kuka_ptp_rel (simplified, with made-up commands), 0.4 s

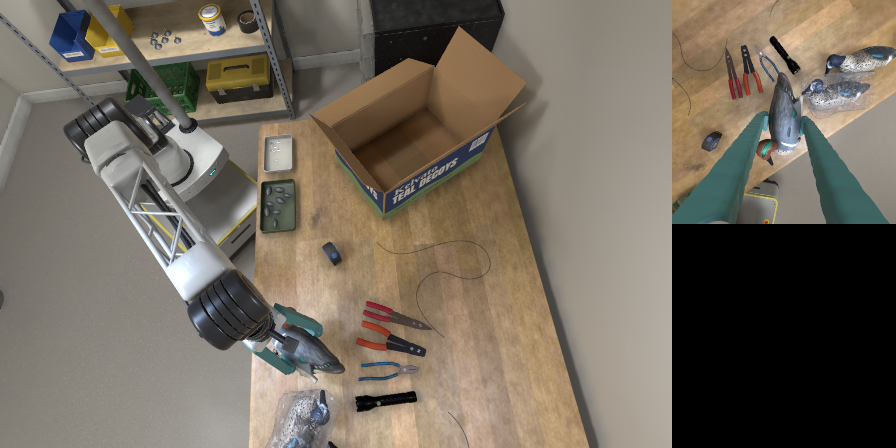R joints 7 42 47 0 86 -12, 1108 -129 960, 9 -1 -100, 8 -100 2, 83. Torso joints 192. Camera 1288 -46 1891, -33 22 -92, 74 66 -10

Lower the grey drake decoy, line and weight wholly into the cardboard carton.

PTP_REL {A1 -0.50, A2 -4.59, A3 -0.17, A4 -0.10, A5 -1.73, A6 0.48}
GRIP(73.3)
